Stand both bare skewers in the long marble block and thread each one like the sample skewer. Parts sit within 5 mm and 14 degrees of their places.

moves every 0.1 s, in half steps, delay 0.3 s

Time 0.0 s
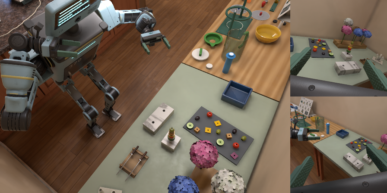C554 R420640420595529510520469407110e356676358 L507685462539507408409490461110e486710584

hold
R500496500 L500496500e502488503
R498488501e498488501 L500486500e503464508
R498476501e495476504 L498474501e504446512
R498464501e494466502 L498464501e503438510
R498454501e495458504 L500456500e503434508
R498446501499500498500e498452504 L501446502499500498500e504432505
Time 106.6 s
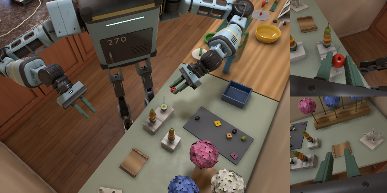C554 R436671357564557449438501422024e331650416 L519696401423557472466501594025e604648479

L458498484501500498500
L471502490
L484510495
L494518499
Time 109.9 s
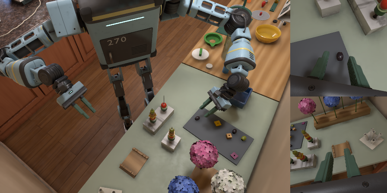C554 R436671357564557449438501422024e331650416 L560725386441578481471500596039e600655468

L532506489501502494500
L515502495
hold
hold
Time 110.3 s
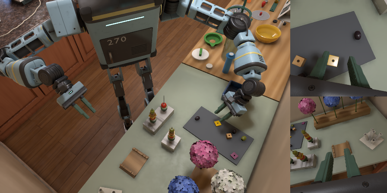C554 R436671357564557449438501422024e331650416 L576727381448584487475500597039e597655461

hold
L495524497500502500500
L489546496500504500500
L486552496
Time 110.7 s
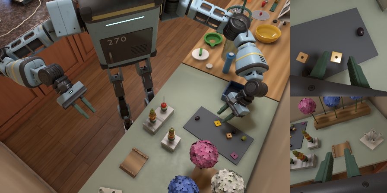C554 R436671357564557449438501422024e331650416 L578727380449585487475500597039e597655460

L491542495500502500500
L494532499
L494522499
L498512499
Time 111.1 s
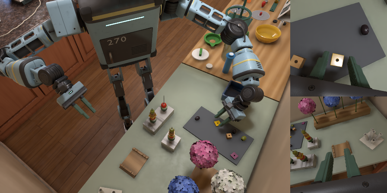C554 R436671357564557449438501422024e331650416 L575736379449585488477500597039e594659457

hold
L500500500
L499500502500500500497
hold
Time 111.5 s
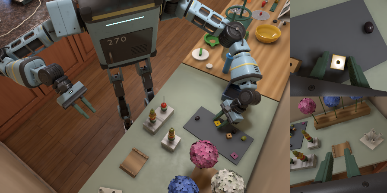C554 R436671357564557449438501422024e331650416 L575740379449585489478500598039e592662455

L500500500500500500497
hold
L500500500500500500497
hold
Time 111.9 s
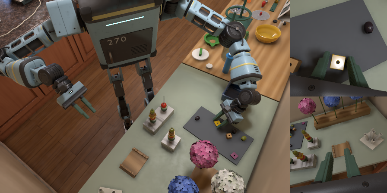C554 R436671357564557449438501422024e331650416 L574740379449585489478500598033e592662455

L500500500500500500497
hold
L500500500500500500497
hold
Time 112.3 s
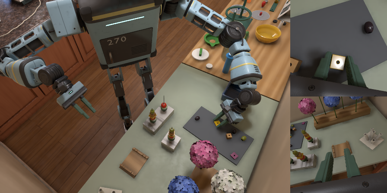C554 R436671357564557449438501422024e331650416 L574740379449585489478500598028e592662455

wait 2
L500476500
L497452501e516470508
L486438503503506502500
L472440509507512504500
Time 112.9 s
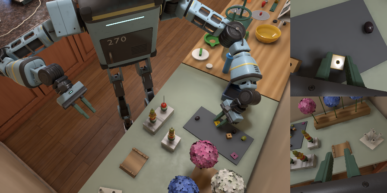C554 R436671357564557449438501422024e331650416 L574740379449585489478500598027e592662455

L454444514510520506500
L438450521513526510500
L428454522513532513500
L427454524514534511500
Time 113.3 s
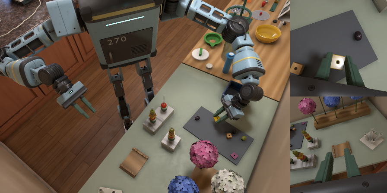C554 R436671357564557449438501422024e331650416 L571728380447585493482497598027e595655457

L425454525510534511500
L423456524507534509500e489484475
L423456524501536505500
L421456523497536505500
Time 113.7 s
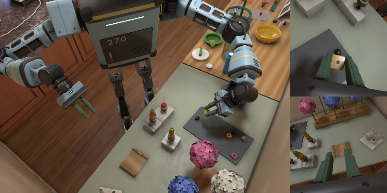C554 R436671357564557449438501422024e331650416 L557718385442580514505487599027e593653452

L420460520493536503500
L422464517490534501500
L423466512488532497500
L425470509484530495500
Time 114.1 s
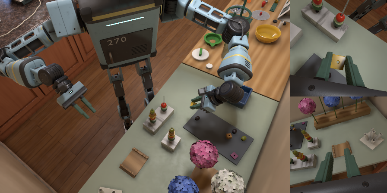C554 R436671357564557449438501422024e331650416 L540708390444577530532486594027e591650447

L434474505484528495500e479480469
L446480505488522497500e480480474
L463486503489516498500
L477490500494510499500
